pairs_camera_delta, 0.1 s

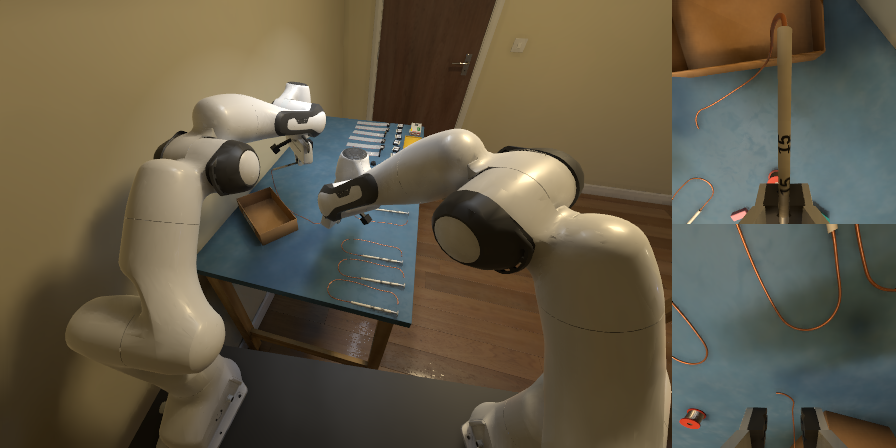R 19 -26 922, -11 59 80, -61 60 -53, 26. L -148 -253 1035, -8 74 66, -45 -62 64, 7. Camera 1519, 0 -72 -69

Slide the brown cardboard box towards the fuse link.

R: position x=-61 y=-11 z=+15 rotation rx=+2.5 ry=+1.9 rz=+6.0 | L: position x=+0 y=+0 z=+0 grip=-6
